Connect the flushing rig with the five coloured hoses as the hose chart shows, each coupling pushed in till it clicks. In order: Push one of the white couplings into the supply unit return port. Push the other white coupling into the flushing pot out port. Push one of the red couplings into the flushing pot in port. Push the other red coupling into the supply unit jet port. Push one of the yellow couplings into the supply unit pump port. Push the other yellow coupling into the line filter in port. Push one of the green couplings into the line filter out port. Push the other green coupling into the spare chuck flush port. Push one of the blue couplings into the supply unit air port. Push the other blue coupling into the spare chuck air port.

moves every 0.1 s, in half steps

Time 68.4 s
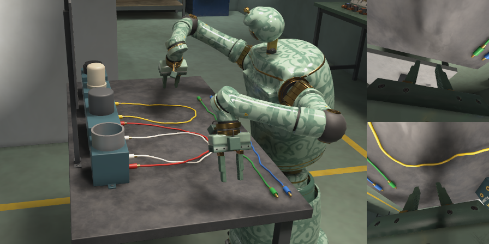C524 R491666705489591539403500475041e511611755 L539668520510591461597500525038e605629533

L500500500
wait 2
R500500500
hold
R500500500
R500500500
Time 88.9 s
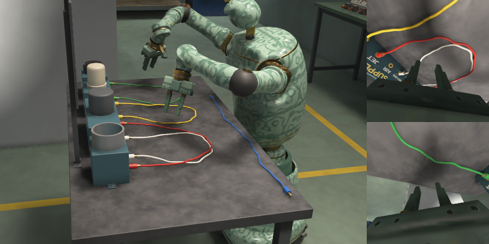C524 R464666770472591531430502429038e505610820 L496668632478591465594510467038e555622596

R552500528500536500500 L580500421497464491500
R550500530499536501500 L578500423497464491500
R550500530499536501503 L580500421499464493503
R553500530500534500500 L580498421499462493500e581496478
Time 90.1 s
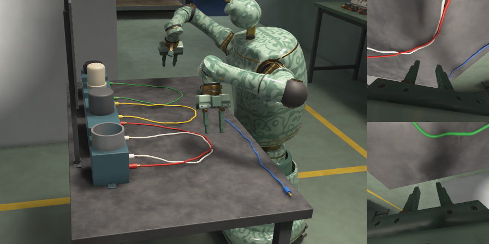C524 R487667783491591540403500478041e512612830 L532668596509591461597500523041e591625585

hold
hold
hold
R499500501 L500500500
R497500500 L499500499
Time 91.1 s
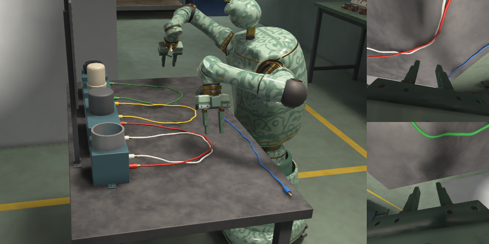C524 R487667783491591540403500478041e512612830 L532668596509591460597500523041e591625585

B493513500
B489519500
B486525501
B483531501
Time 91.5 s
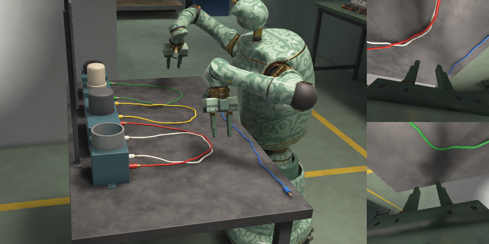C524 R493667776491591539403500478041e518612823 L538668589509591460597500523041e597625579

B481536501
B478540501
B476543500
B475545500
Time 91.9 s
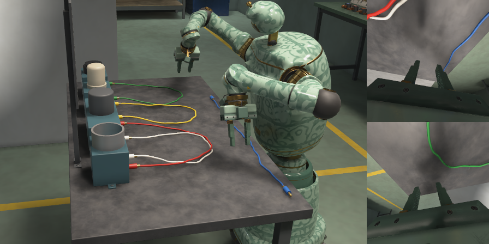C524 R506667761491591540403500477041e531612809 L551668575509591460597500523041e610625564

B475547501
B475547501
B475546501
B476543501
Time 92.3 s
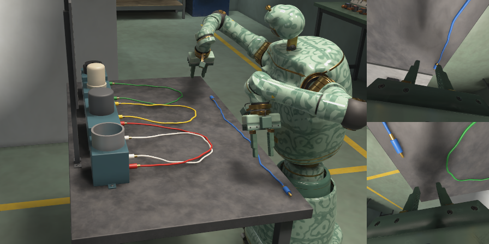C524 R523667742491591540403500477041e546612792 L569668555509591460597500523041e626625547

B477541501
B479538501
B482533501
B485527500
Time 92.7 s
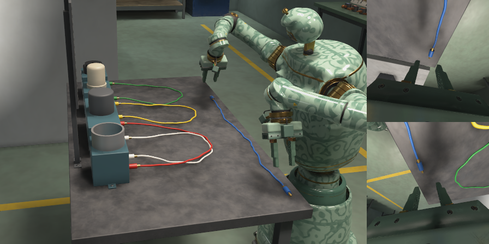C524 R535667728490591540403500477041e559612778 L582669542509591461597500524041e640625533

B489521500
B492514500
B496508500
hold
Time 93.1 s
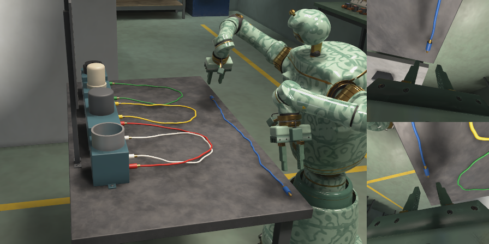C524 R539667724490591540403500477041e564612772 L586668538509591460597500524041e645625528

hold
hold
hold
hold
hold
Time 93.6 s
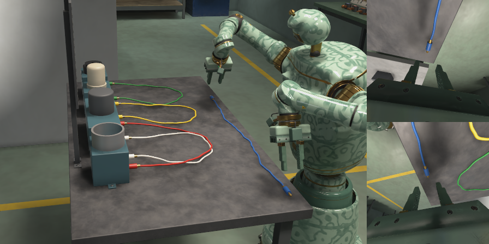C524 R539667724491591540403500477041e564612772 L585668538509591460597500524041e645625528

R500516503 L500514503
R500536506 L497534506
R498556510 L494554506
R497568511 L493564507
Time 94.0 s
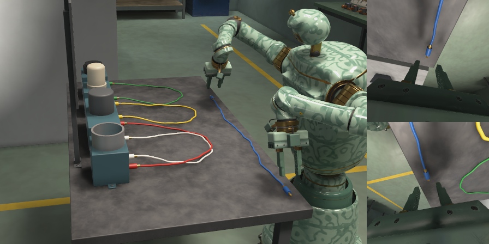C524 R538674725491591540403500477041e563616773 L585675539510591460597500524041e643628527

R500560508 L497558506
R501546504 L498544504
R501532501 L501530501
R503524500 L501524501
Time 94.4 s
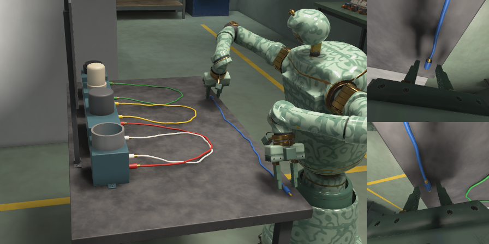C524 R538684727491591540403500477041e561621773 L584685539510591460597500524041e642631527

R503516500 L500516500
R500510500 L500510500
R500504500
hold
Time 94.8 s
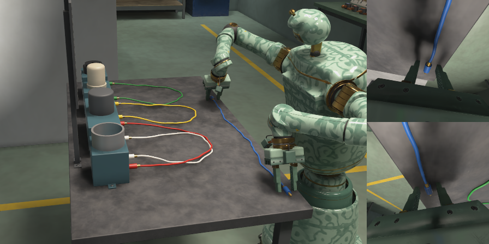C524 R538687727490591540403500477041e561623773 L584688539509591460597500524040e642632527

hold
R500504500499500499460 L501504501500500500460
hold
L499504499
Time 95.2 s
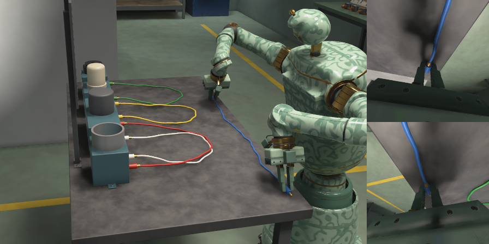C524 R538687726490591539403500477015e561623773 L584688540510591460597500524015e642632527

hold
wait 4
R493480498501498499500 L490480495501502501500
R483454497501496499500 L480454494501504501500
R472422491500494500500 L473426495500508500500
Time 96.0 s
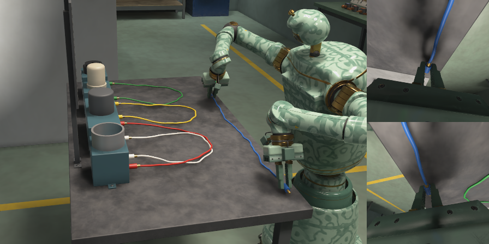C524 R536683726490591539403500476015e561620773 L582684539509591460598500522014e641630527

R468406489500490500500 L468408498500512500500
R465400486501484499500 L462402500500516500500
R465398484503480497500 L459402506500518500500
R469404482503476497500 L460406522499522501500
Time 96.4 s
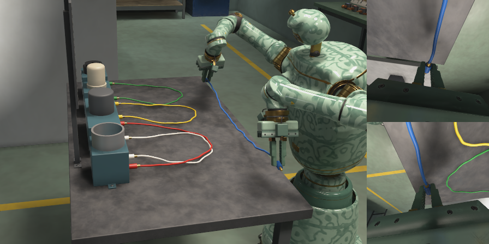C524 R529662723487591538406502465015e563608769 L574663539504592460599500511014e636620530

R472410479503472497500 L459410539499528501500
R472426479502470496500 L455424551499532501500
R465442481502466496500 L448442555500534503500
R458462488503462497500 L442462552501536501500
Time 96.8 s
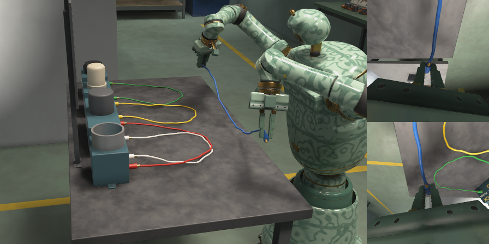C524 R522645719481591536417505444015e565598763 L563646549494591459599502488014e628609535

R453476495503462497500 L439478546501538501500
R449486499503464497500 L438486542500538503500
R448490503503464497500 L438490539501538504500
R450492506504466499500 L443494532503532503500
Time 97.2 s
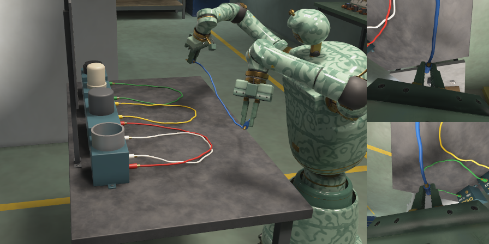C524 R511641718474591532436508424015e564597761 L550642559482591463592503461014e619607539

R457496507503472500500 L451496527501528501500
R469498508503480500500 L464498520501522501500
R479498507501486499500 L477500514501514501500
R489498503500492500500 L489500505501508501500
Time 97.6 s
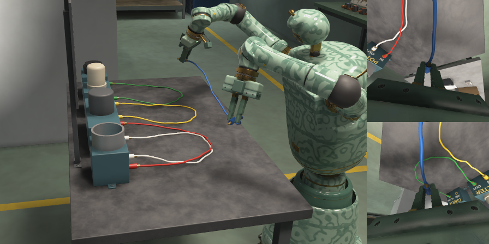C524 R503641720470591529450511414015e564598761 L541642564476591468584503446014e614607542

hold
hold
R503498500
L501500501
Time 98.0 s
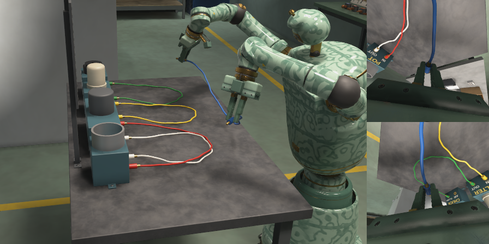C524 R503641720469591528451510414015e564598761 L541642564475591468583504445014e613607542

hold
hold
R503498500
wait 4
B502498500
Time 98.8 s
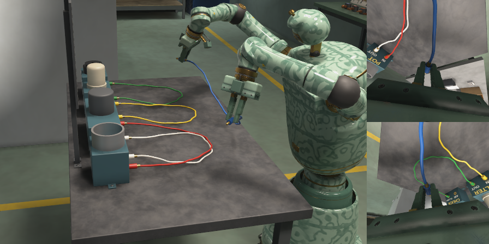C524 R503641720469591528450510414015e564598761 L541642564475591468583504445014e613607542

B505495500
B508492500
B511489499
R500500500 B513486499
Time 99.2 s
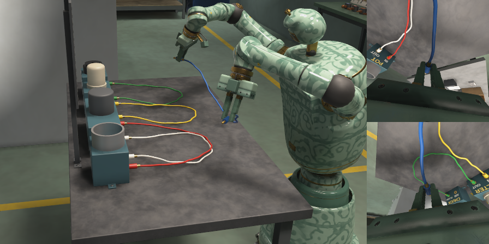C524 R499640722469591529450510414015e560598764 L537642566475591468583504445014e609607544

B515484499
B517483499
B519481499
B520479499
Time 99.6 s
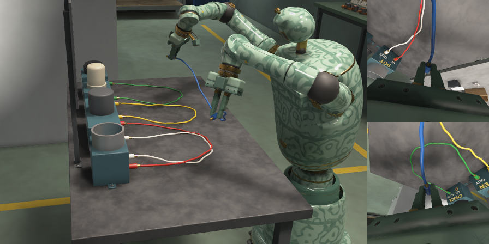C524 R490641728469591529450510414015e551598769 L528642572475591469583504445014e600607550

B521478499
B522478499
B522478499
B522477499
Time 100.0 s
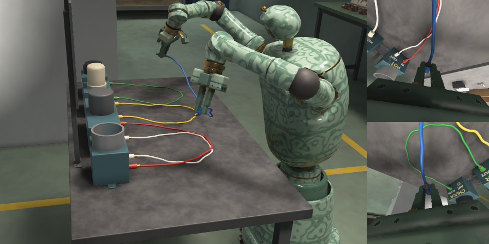C524 R479641735470591529450510414015e540598777 L516642580474591469583504444014e588607557

B522477499
B521479498
B519480498
B518482499
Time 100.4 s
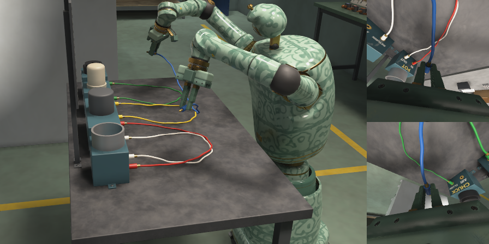C524 R468641743470591529449510414015e529598784 L504642587474591469583504444014e577607564

B516483500
B514485499
B512488499
B509491500
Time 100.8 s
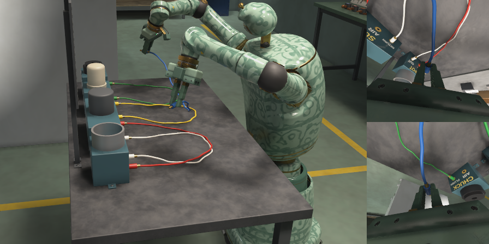C524 R461641749470591529449510414015e522598789 L496642592474591469583504444014e569607569

B506493500
B504496500
hold
hold
